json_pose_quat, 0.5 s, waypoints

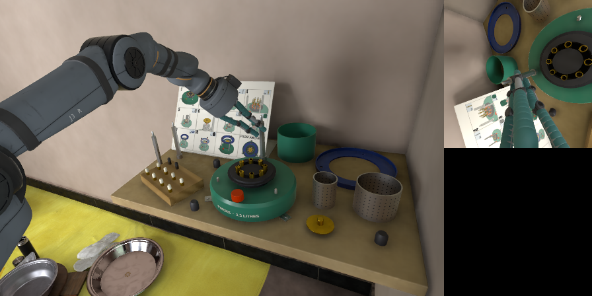R 830 7 180, 48 -49 -73, -87 -36 -33, 19. Base. Camera 118 -268 523, 77 44 -46, 45 -89 -11
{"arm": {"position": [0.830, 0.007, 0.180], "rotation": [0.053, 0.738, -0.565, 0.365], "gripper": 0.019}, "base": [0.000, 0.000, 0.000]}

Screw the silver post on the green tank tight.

{"arm": {"position": [0.832, 0.009, 0.178], "rotation": [0.086, 0.672, -0.628, 0.384], "gripper": 0.033}}
